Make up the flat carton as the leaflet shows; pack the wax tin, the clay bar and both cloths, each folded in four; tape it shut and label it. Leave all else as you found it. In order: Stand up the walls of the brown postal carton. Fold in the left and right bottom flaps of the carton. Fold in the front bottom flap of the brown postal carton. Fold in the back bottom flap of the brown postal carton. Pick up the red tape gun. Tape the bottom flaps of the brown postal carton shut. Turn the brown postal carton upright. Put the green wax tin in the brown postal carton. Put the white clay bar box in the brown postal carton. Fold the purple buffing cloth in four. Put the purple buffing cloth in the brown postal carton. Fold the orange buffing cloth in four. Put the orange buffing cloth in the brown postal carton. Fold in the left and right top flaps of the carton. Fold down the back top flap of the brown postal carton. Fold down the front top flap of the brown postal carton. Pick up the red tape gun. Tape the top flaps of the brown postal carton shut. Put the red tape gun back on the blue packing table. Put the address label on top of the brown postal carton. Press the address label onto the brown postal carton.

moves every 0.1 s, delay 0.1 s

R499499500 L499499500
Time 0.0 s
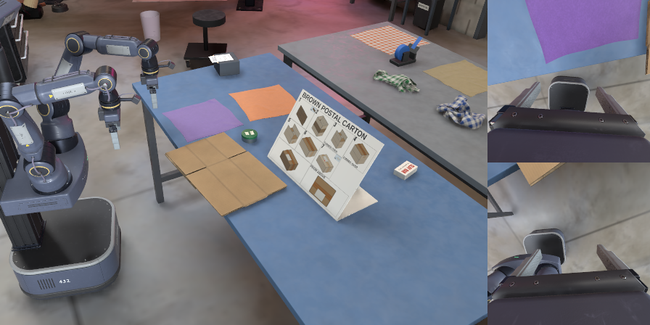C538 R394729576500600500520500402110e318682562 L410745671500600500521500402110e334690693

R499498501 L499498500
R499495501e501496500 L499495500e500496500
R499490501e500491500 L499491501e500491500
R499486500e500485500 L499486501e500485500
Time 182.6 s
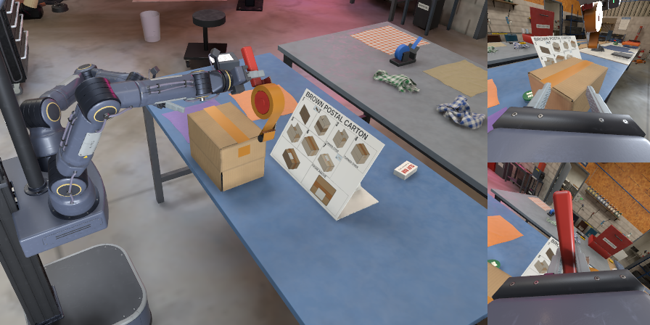C538 R519669580578517560555435447022e413644497 L454716614591519462462501408070e338719681

R508511490493498500500 L497502508500504499500e488420489
R506508491494498500500 L496500506500504500500e494397473
R505508491495499500500 L490497508500505501500e495408466
R504507492495499500500 L486499506500506501500e496443473
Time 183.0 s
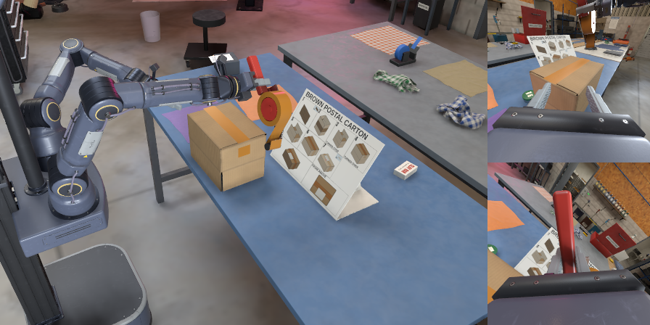C538 R524674576576525560557431456022e414645499 L452716619588519456455501411070e331688677

R504507493495499500500 L489499506500505500500e499470483
R505507494495498501500 L492500505500504500500
R505507493495498501500 L493500506500504501500
R506509490494499500500 L491502508500505500503
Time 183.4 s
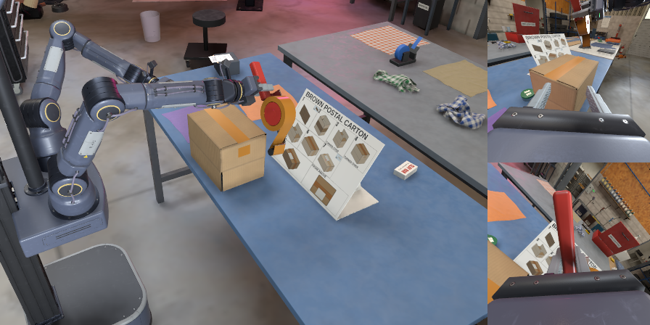C538 R526678574574529560559429461022e415645500 L447716621584520450449500414070e329671669

R510518482490498501500 L484505516500509499500
R515528473485496503500 L477510526499511499504
R516534466483495505500 L473515532499513500500
R513534465483495505500 L473517531499513499500
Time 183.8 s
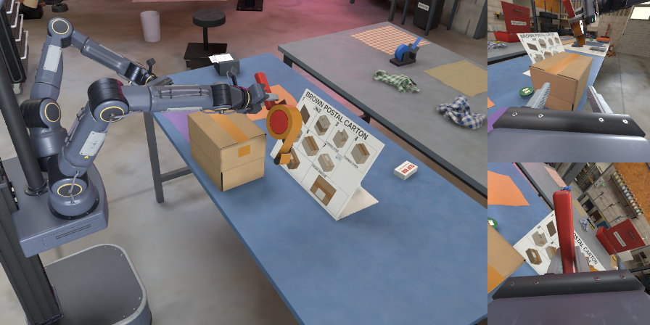C538 R531686567571539558563427473022e419647501 L441718628578519441439500420074e327669667

R512534461483496505500 L471518533498513499500
R509533461484496506500 L472517532498512499504
R506532459484496507500 L472517533499512498500
R504531459484496507500 L473517533499512498500
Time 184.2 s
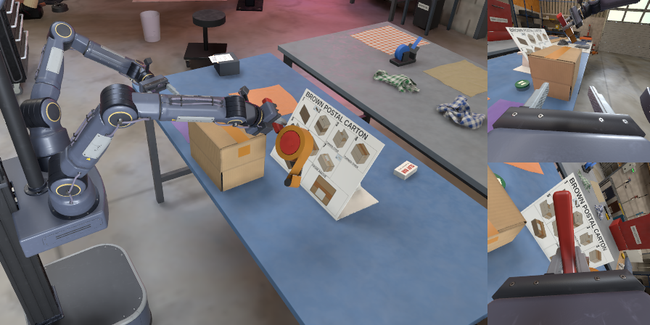C538 R536701552563558552570429494022e425652501 L430726642566517427426499433078e325674671

R502530457485496507500 L472518533498512498500
R500529457486497508500 L475516529498511499500
R498528455486497508500 L484509518499507499500
R496527455486497509500 L495502506500503499503
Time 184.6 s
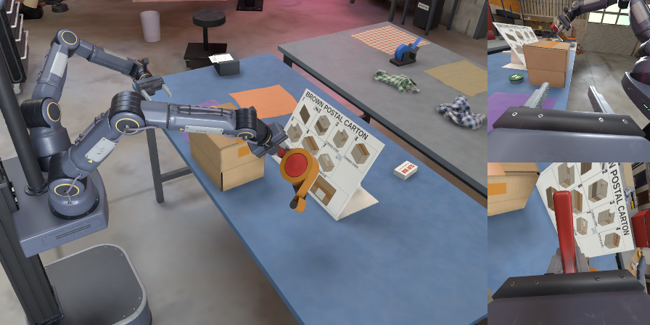C538 R538714534552574542578439512022e430657500 L419733655554514417416499446078e326684676

R493526453486497509500
R491524454486498510500 L500499499
R488522454487498510500
R487521454488498511500
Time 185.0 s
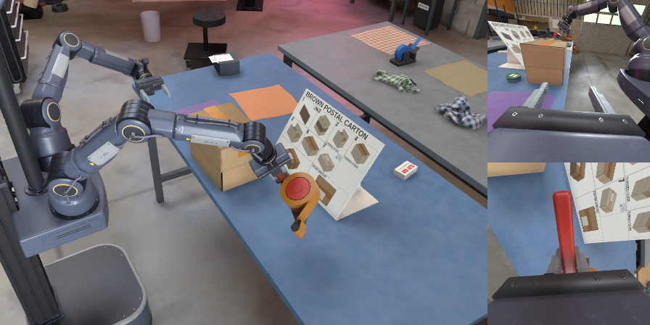C538 R535726515539588528585454525022e435662499 L418734657551514415414500448081e327686677

R484520452488499512500
R483518452488499512500
R480516452489499512500
R478513454489499512500
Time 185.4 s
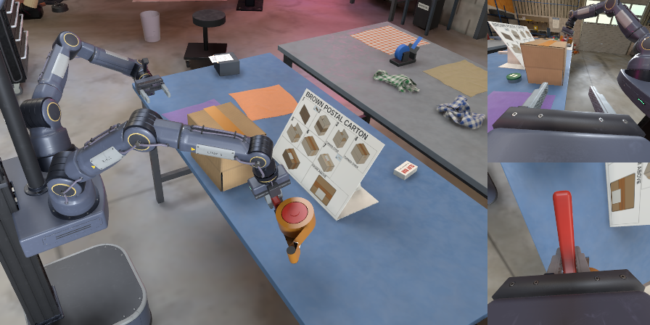C538 R529735496522597514591474533022e439668497 L418734657552514415415500448081e327686677

R475512453489500514500e510515497
R476509458491500513500e510515497
R484505474494501508500
hold
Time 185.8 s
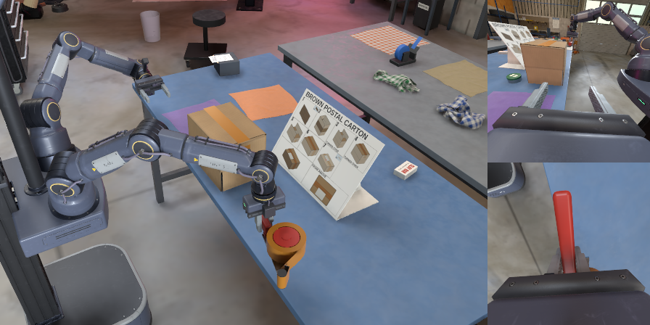C538 R520741477502600502594497535022e442674494 L418734657552514415415500448081e327686677

R499497500
hold
B501499500
B504493500
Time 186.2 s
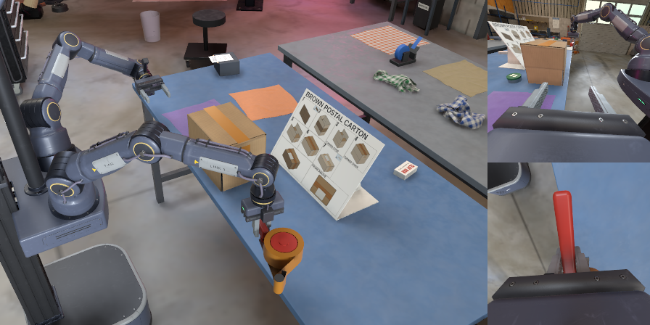C538 R519741475500600500594500535022e443674494 L418734657552514415415500448081e327686677

B511482500
B519470500
B526459500
B530452500
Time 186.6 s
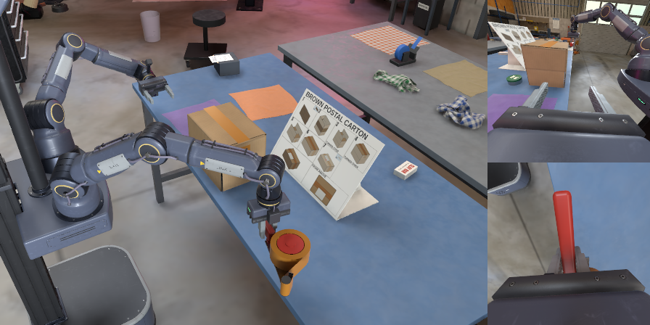C538 R525741472500600500594500535022e450674491 L424734654552514415415500448081e334686673

B533448500
R499497499499499499500 B534446500
B532449500
B529454500
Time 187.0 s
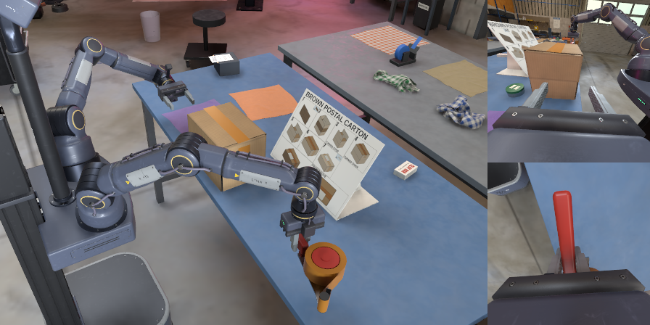C538 R548741461500600500594500535022e472674480 L447734642552514415415500448081e356686662

B524461500
B517472500
B510484500
hold
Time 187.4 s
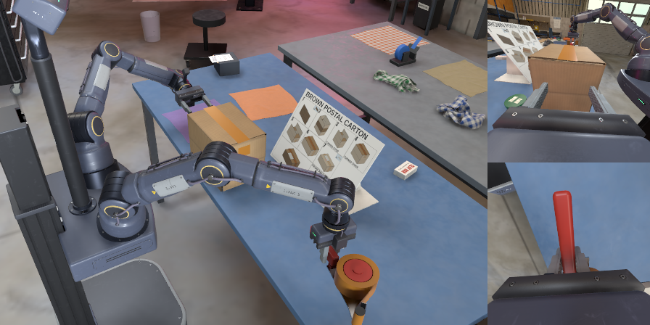C538 R565742452500600500593500536022e489674471 L464734633552514415415500448081e373686653

hold
hold
hold
hold
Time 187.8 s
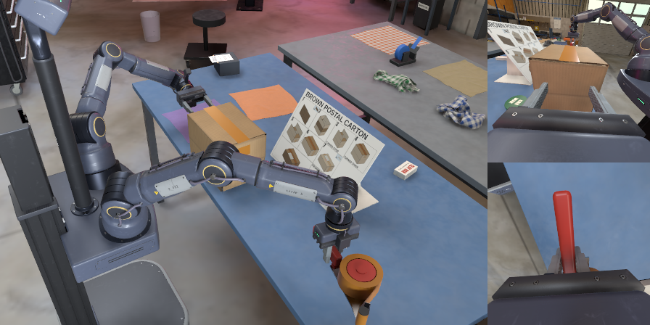C538 R566741452500600500593500536022e490674470 L465734633552514415415500448081e374685653

hold
hold
L503501493
R499498500 L508503487
L511503483500501500500
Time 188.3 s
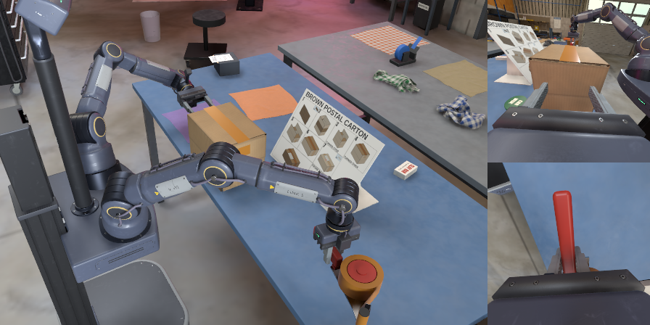C538 R566741451500600500593500536022e490674470 L466734632552514416415500448081e375686653

L511503484
L509501484
L507500485
L509499481
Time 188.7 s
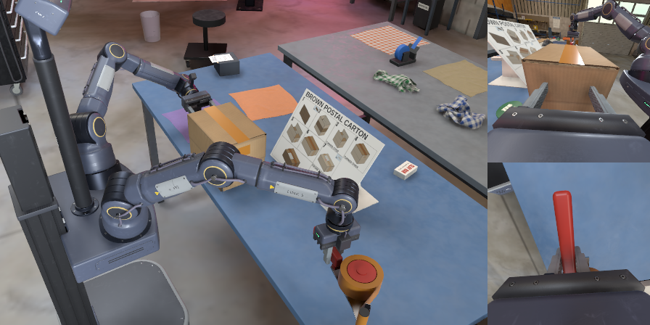C538 R566742451500600500593500536022e490674470 L471735625551514415414500449081e378686653

L512499475
L514499470
L514500471
L515499471
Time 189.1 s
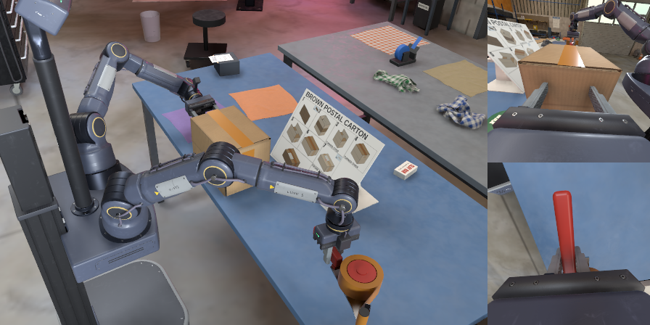C538 R566742451500600500593500536022e490674470 L476735616551514415414500449081e381685652

L515499471
L515499470
L514500471
L514499471
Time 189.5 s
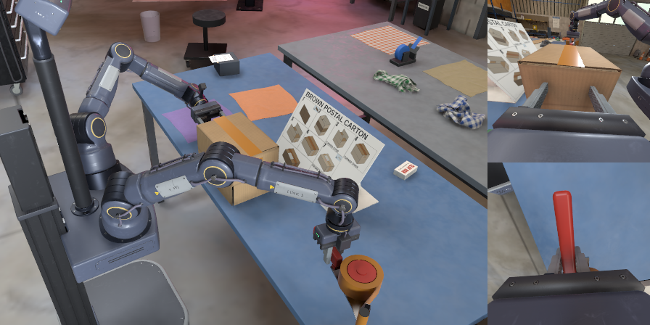C538 R566742451500600500593500536022e490674470 L483735604551514415414500449081e386686651

L514499471
L514499471
L514499471
L515499471
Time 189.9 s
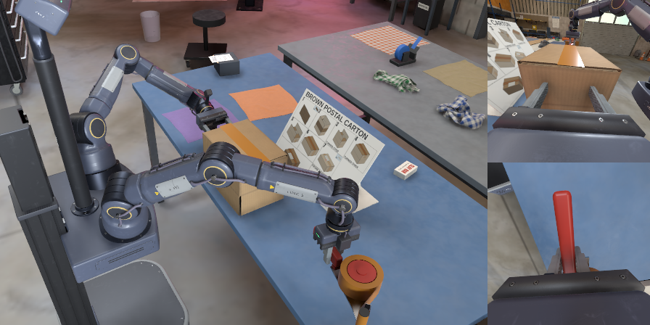C538 R566742451500600500593500536022e490674470 L489735591551514415414500449081e392687650

L514499472e521503493
L514499471
L512499474
L503499491
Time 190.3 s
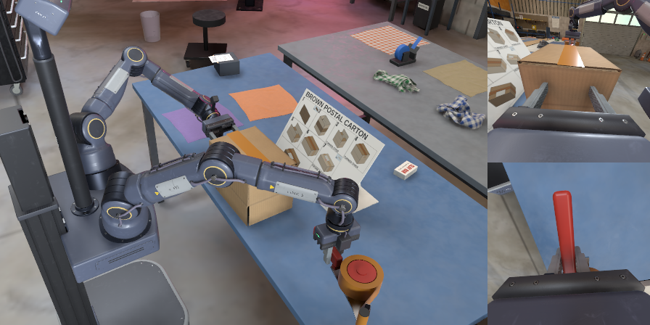C538 R566742451500600500593500536022e490674470 L496735579551514415414500449081e400688647

L493497511500499500496
L488488523500496500500
L488476525500493500492
L488469524500491499500
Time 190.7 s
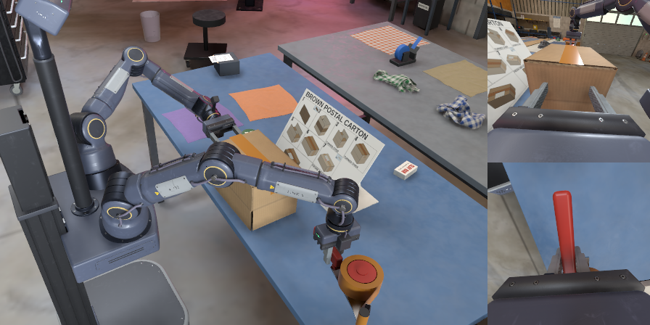C538 R566742451500600500593500536022e490674470 L495734580553514416415500447077e398687648

L488468524500490499497
L488470525500490500500
L489472523500491500500
L492481515
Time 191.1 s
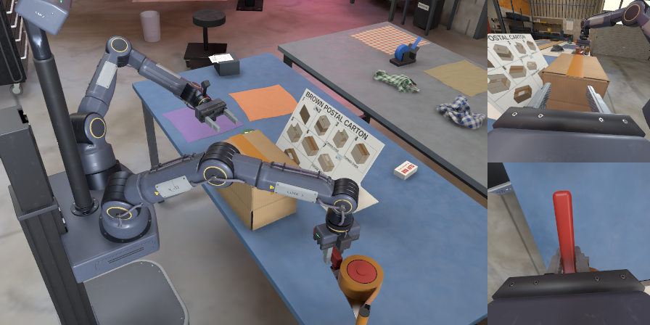C538 R566742451500600500593500536022e490674470 L491721590564514424423500436070e384677647

L496492506
L499498501499500500500
hold
B499499500
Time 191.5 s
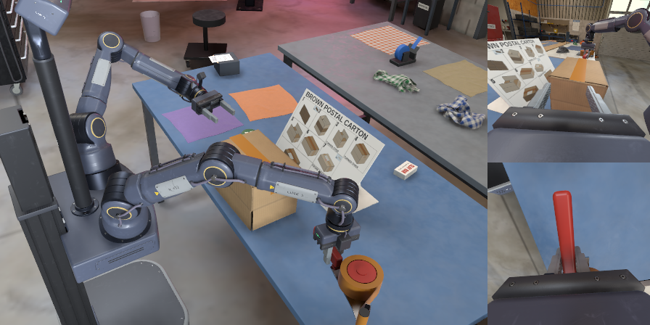C538 R566742451500600500593500536022e490674470 L489717594567514427427500432070e380673646

B491496500
B478491500
B464485499
B455481499
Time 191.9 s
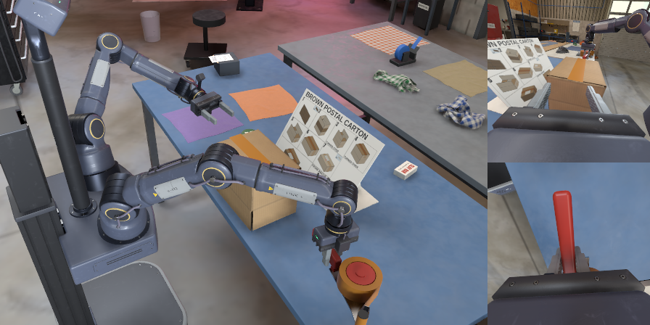C538 R564742449500600500593501536022e488674467 L487717591567514427427499432070e377673642

B452479499
B459482500
B471487500
B487494500
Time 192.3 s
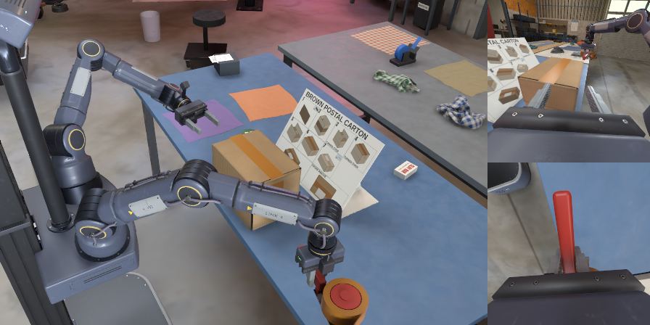C538 R552741431500600500594500535022e476674450 L475716574567514427426500432070e366673626

L500501503
hold
hold
hold
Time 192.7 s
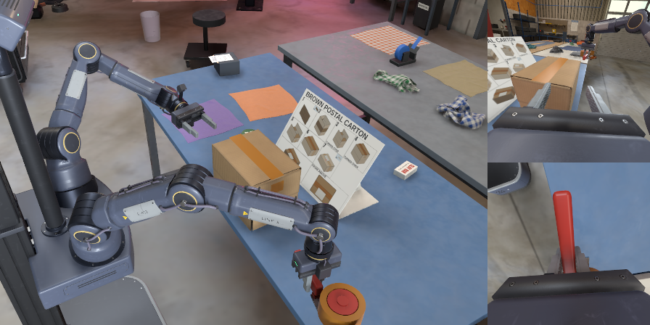C538 R550742429500600500593500536022e474674448 L474717572567514427427499432070e364674623

hold
hold
hold
R498500500 L498502500
R498506500e501510500 L498508500e501510500
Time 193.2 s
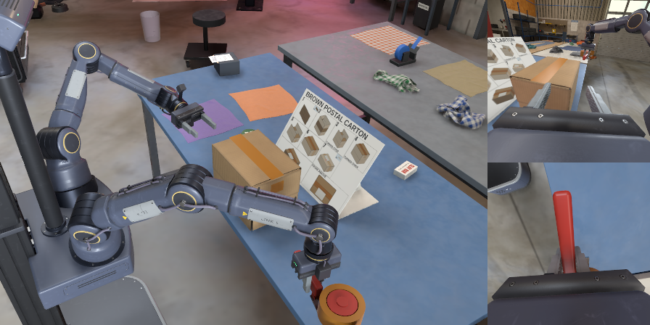C538 R550742428500600500594500535022e474674447 L473717571567514427426500432070e364674623

R499514500e501520500 L499516500e501518500
R499521500e501526501 L499522500e501524500
R499521500e501524501 L499522500e501524500
R499519500e501522501 L498521501e501522500
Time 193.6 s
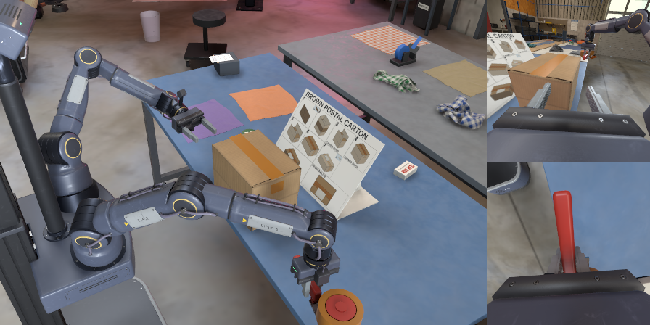C538 R550748428500600500594500535022e474680447 L473723571567514427426500432070e364680623

R499511500e501515501 L498513501e501513501
Re501506501 Le501506500
hold
hold
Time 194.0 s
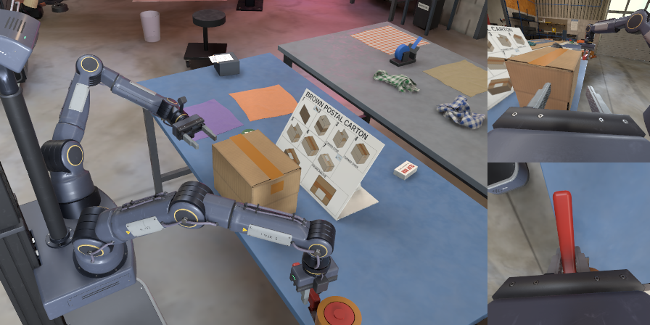C538 R550754428500600500594500535022e474687447 L473729571567514427426500432070e364686623

L499500500
hold
R500495500500502498500 L499495500500498500503
R501490500504507494500 L499484499501493500500
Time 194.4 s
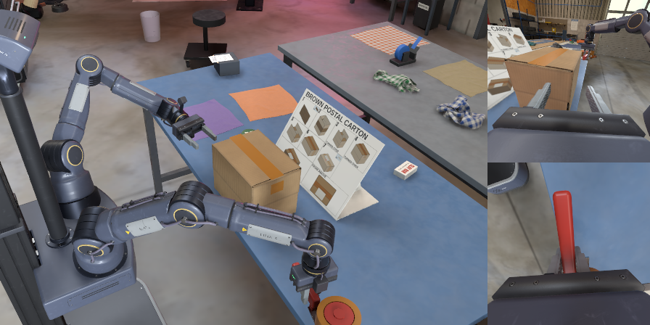C538 R550754428500600500594500535022e474687447 L473729571567514427426500432070e364686623

R503485500507510491500 L499474498501489501507
R503481501508512490500 L499470496501487501500
R504480503508512491500 L501472496501486501510
R504479504508512491500 L503477494501486500500
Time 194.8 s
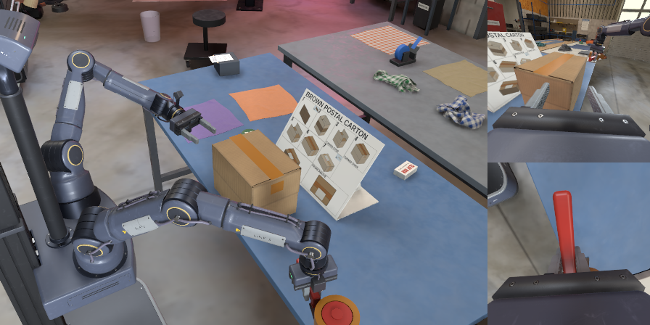C538 R551750429510599509597488523022e470682444 L474720570576516437436500423077e358679619

R503479504507511492500 L506482493500486499504
R501482504505508494500 L506489493500489499500
R501486503504506495500 L505495494500492500500
R501488503503505496500 L504500488500496501500
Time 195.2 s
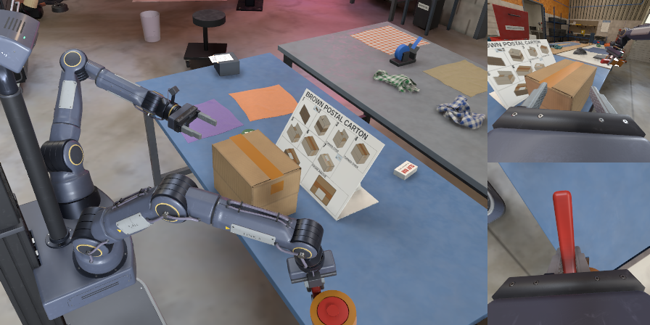C538 R553742430522596517597477506022e465677442 L476713568587516453452500412084e354681621

R500488502502505496500 L504500488500496500500e524586537
R500485503503505495500 L506496494500492499504e535606532
R501479506506508494500 L511497495500486498500e549590512
R501472507508511492500 L517499486500483498504e558555494
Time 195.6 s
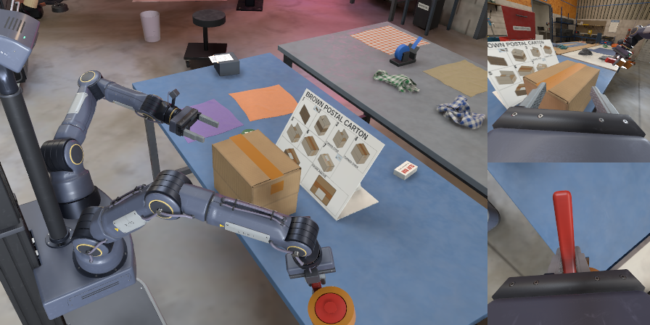C538 R553738432528594521596472497022e462673441 L479713564590516459459500409088e363712634

R501469509509511492500 L521501479499482498500e563531483
R500466511509511491500 L522502477499481498504e565518476
R499465513509511492500 L521503477499481498500e562508471
R498464514510511492500 L520504478500482497504e557501466
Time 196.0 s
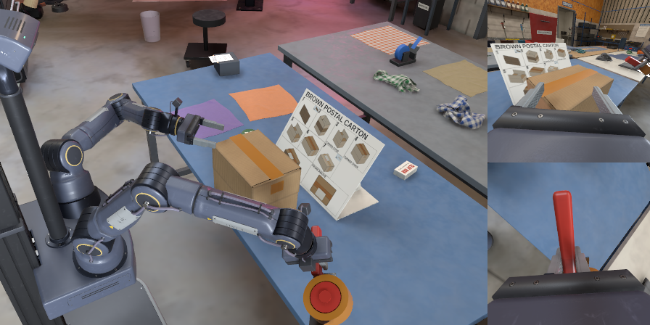C538 R554727435542586528590463478022e455667441 L487713557597514483482501402096e388729628

R497463516510511492500 L520505478500483497500e553498462
R497465516510511493500 L519505479500484498500e548498460
R496468516510512494500 L517506480500485498500
R497473515509512494500 L516508481500486498500
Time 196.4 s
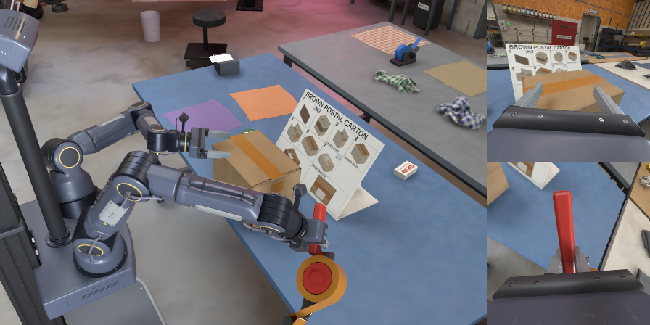C538 R554713442556576532580459457022e445660442 L496715547599511507507500400100e409729613

R499480513509513495500 L516509482500486498500
R502487511509514497500 L514509484500488498500
R505496507508514498500 L508505491
R507500505508515498500 L502501497500498500500
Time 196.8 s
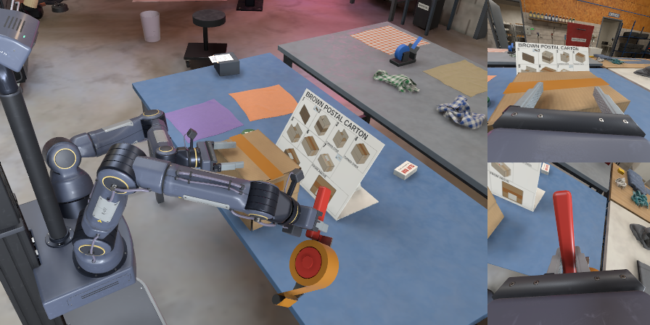C538 R554705447567568531568462437022e438656443 L503719540596508526526500403100e422728598

R508504504509515498500
R510507503509514498500
R511509503509513498500
R511508505510513497500 L498499501
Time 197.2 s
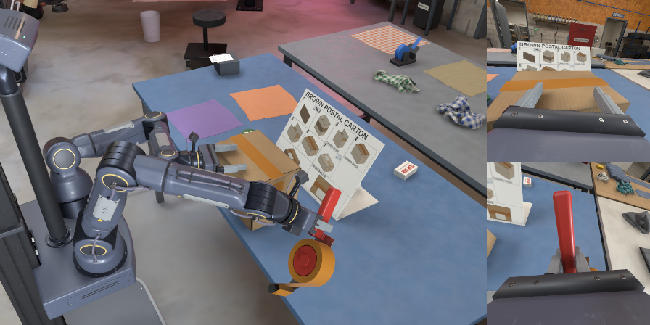C538 R559707449575562525552471420022e438655444 L504719539596508528528500404100e424728596

R510506507511512496500
R509505509512511496500
R508504510513509495500
R507501511514507495500
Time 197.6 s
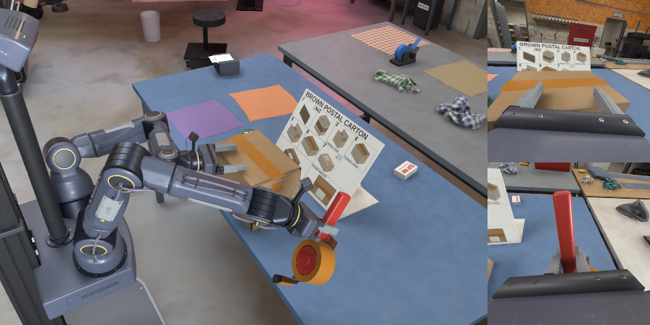C538 R564711452582554522535483408022e441656444 L504719539596508528528500404100e424728596

R505499512514506495500
R504497515515504495500
R503497517516503495500e504510483
R501496517516502495500e504512479
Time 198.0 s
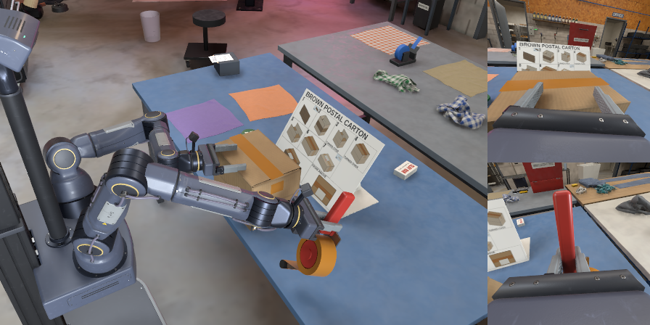C538 R567711457588542524526502403022e442658440 L504719539596508528528500404100e424728596

R499494518515501495500e503512478
R497492518515499495500e503509484
R496491520516498496500e504504496
R495489522516497496500
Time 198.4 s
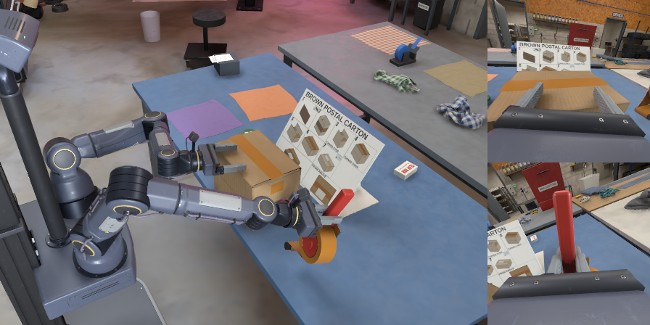C538 R568710464590529531525522406022e443663432 L504719539596508528528500404100e424728596

R493489522516497496500
R492488520517496497500
R491487520517495497500
R490486521517494497500
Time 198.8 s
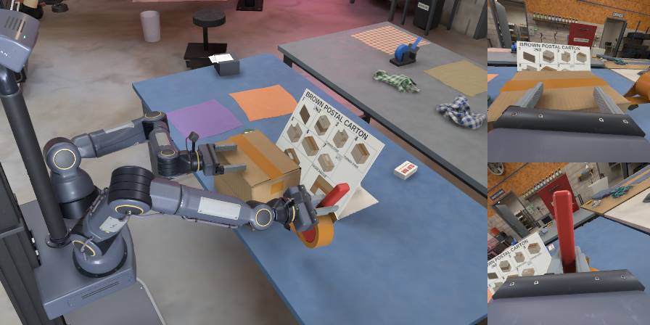C538 R566706472590516540531542415022e444663433 L504719539596508528528500404100e424728596

R488487520516494498500
R488488518514494498500
R491491512509496499500
R496496505504498500500
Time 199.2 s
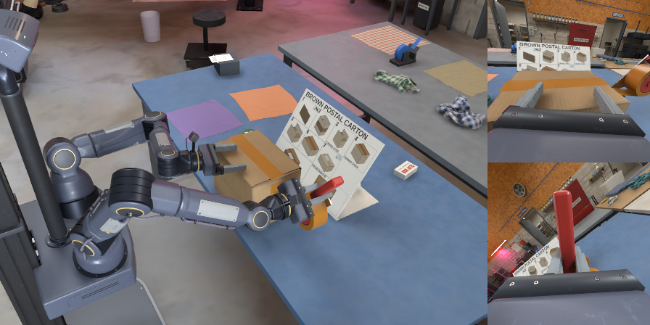C538 R563701480587502550539559429022e444663432 L504719539596508528528500404100e424728596

hold
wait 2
R498497501501500500500
hold
L498498501
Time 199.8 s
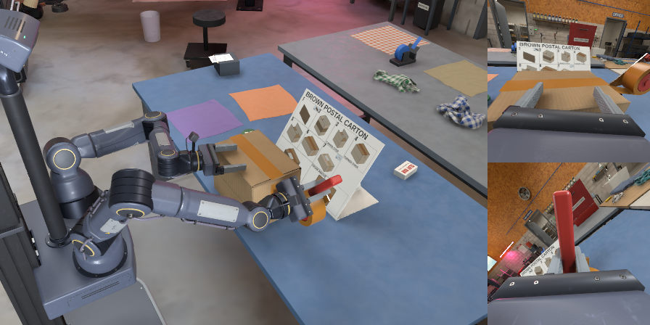C538 R562700481586500551540561432022e444664432 L504719539596508528528500404100e424728596

hold
hold
hold
Re501501499 Le501513498
Le503528494
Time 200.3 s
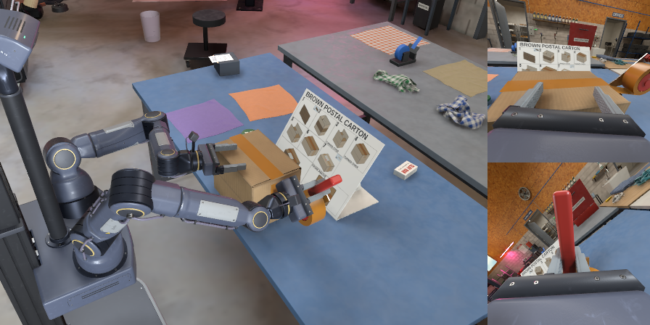C538 R562700481586500551540561432022e444664432 L504719539596508528528500404100e423727596

Le503538491
R499498500 Le503539487
Le502540484
Le501539482
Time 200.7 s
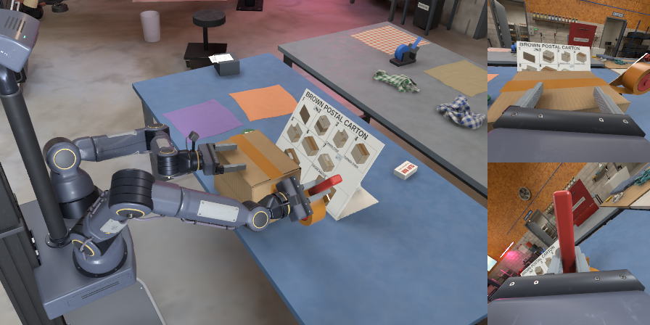C538 R562700481586500552540561432022e444664431 L504719539596508527528500404100e425741593

Le500537480
Le499533480
hold
hold
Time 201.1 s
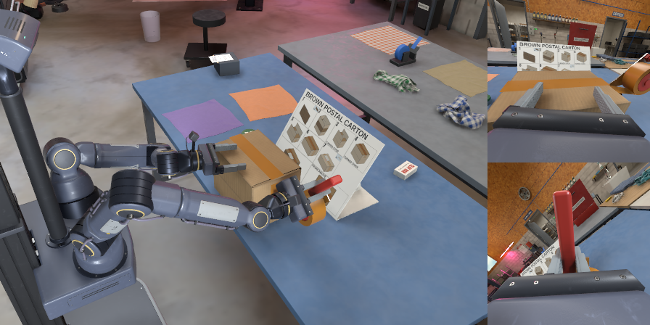C538 R562700481586500551540561432022e444664431 L504719539596509527528500404100e425756585

hold
R498498501501500500500 L499500501
R497499502 L499502501
R496499504 L498505501
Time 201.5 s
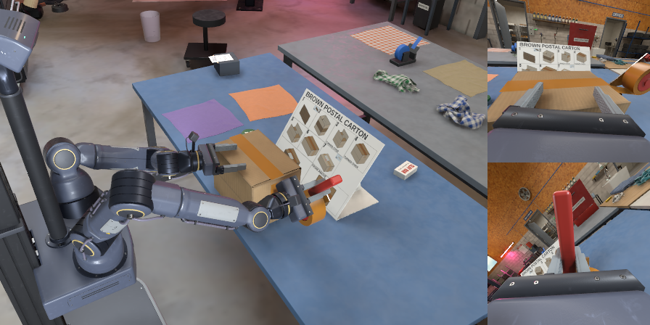C538 R562700481586500551540562433022e445664431 L504719539596508528528500404100e425757584

R496499504 L498506500e498498506
R496499505 L498507500e498494508
R496499505 L499507500e498494509
R496500505 L499509500e498497507
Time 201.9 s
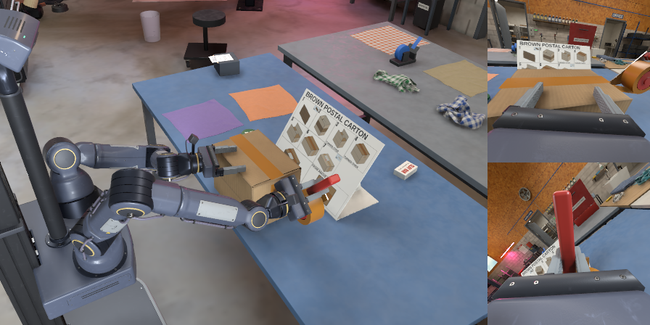C538 R561701483586500551540562432022e444664432 L503721539596507528528500404100e424756586

R496500505 L500510501
R497499505
R496499506
R496499506
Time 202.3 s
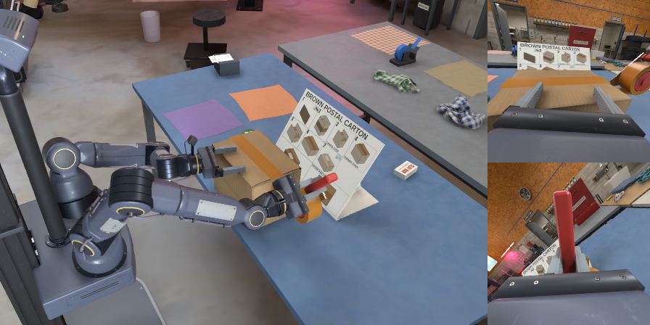C538 R560701485586500551540562433022e445663432 L503721539596505528528500404100e423755588

R496499506
R496498506
R496498506
R496498506
